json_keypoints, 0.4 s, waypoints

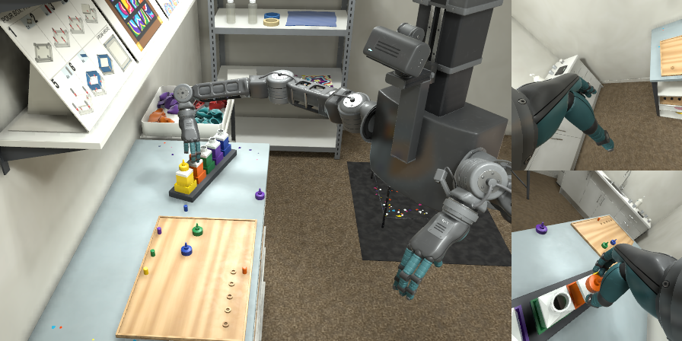R 393 -693 129, 4 -1 -100, 38 92 1, 50, tips 15 14 124, 24 79 125, 7 80 125, -10 40 66. L 452 339 378, 1 0 -100, -100 0 -1, 96, tips 15 12 123, 21 -106 124, 4 -106 125, -13 -107 122. Base. Camera 1149 761 1103, -49 -69 -54, -81 58 0
{"right": {"points": [387.8, -692.9, 248.6, 379.3, -726.0, 128.3, 406.2, -661.0, 129.1], "thumb": [14.6, 13.9, 124.1], "index": [23.8, 79.0, 125.2], "middle": [6.8, 79.7, 125.3], "ring": [-9.9, 40.1, 65.7]}, "left": {"points": [451.0, 339.1, 498.3, 393.8, 339.1, 377.9, 509.8, 339.3, 378.7], "thumb": [15.0, 12.0, 123.1], "index": [21.1, -105.7, 124.2], "middle": [4.0, -106.2, 125.3], "ring": [-12.6, -106.9, 121.5]}, "base": [0.0, 0.0, 0.000]}

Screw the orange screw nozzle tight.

{"right": {"points": [388.7, -693.0, 247.2, 379.6, -724.9, 127.3, 404.3, -663.8, 127.3], "thumb": [14.6, 19.0, 124.1], "index": [23.8, 74.5, 125.2], "middle": [6.8, 74.7, 125.3]}, "left": {"points": [450.7, 339.1, 498.0, 393.5, 339.0, 377.6, 509.5, 339.1, 378.4]}, "base": [0.1, -0.1, 0.000]}
